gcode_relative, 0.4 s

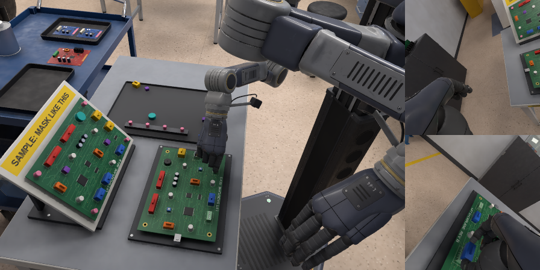R 341 14 63, -1 0 -100, 47 88 0, 16, tips 15 25 124, 15 69 125, 6 44 72, -10 41 65, -21 39 58. L 328 382 308, 0 0 -100, -100 0 0, 96, tips 15 12 123, 21 -106 124, 4 -106 125, -13 -107 122, -28 -104 102. Base. Camera 596 540 751, -26 -66 -70, -94 33 4

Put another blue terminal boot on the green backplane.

T1 G91 G1 X-2.0 Y-0.8 Z-0.7 A-0.1 B-0.4 C-0.9 S15.0
